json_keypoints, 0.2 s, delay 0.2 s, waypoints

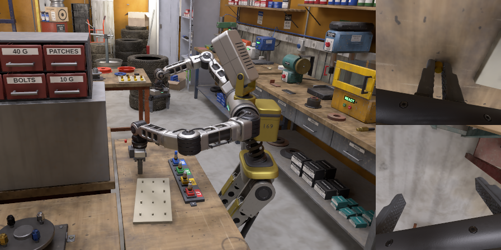R 478 -355 132, 0 0 -100, 75 66 0, 110. L 515 194 16, 0 0 -100, -15 99 0, 12. Base. Camera 307 1503 757, 0 -93 -36, -100 -1 4
{"right": {"points": [478.0, -355.4, 251.6, 429.5, -398.2, 131.4, 526.9, -312.1, 131.8]}, "left": {"points": [514.4, 194.1, 135.9, 512.2, 209.8, 15.9, 517.2, 177.8, 16.0]}, "base": [0.0, 0.0, 0.000]}

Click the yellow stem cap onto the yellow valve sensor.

{"right": {"points": [478.2, -354.8, 251.9, 429.5, -398.5, 132.2, 526.3, -311.7, 131.7]}, "left": {"points": [458.5, 218.1, 166.6, 457.1, 227.9, 46.6, 460.2, 208.1, 46.6]}}
